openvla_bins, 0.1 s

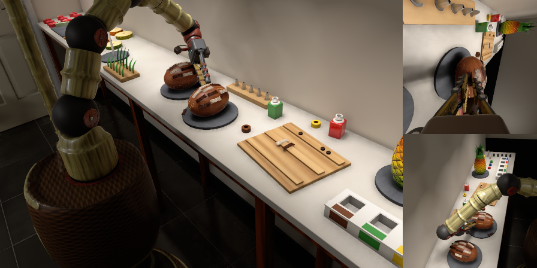R 20 -206 1305, 25 87 -43, 22 -48 -85, 11. Base. Camera 1510, -11 -83 -55

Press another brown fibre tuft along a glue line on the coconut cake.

128 129 127 128 128 128 16 128 128 128
